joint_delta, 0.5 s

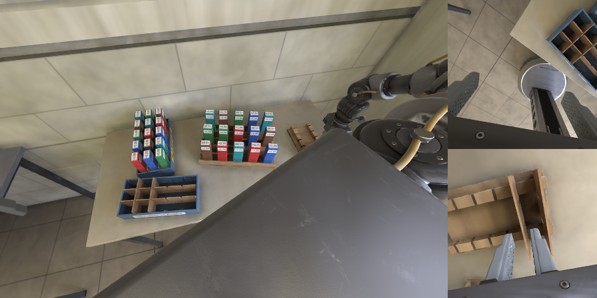R joints 80 93 -125 85 -45 5 -164, 230 -707 957, 0 1 -100, -92 38 0, 22. L joints 127 48 -123 126 -73 18 164, 430 329 1238, 0 0 -100, 0 -100 0, 110. Torso joints 937. Base. Head -35 57. Camera 107 -41 1619, 44 -31 -84, -57 -82 0

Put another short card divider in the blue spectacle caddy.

R484481481481532509508500 L499499500499500500500500
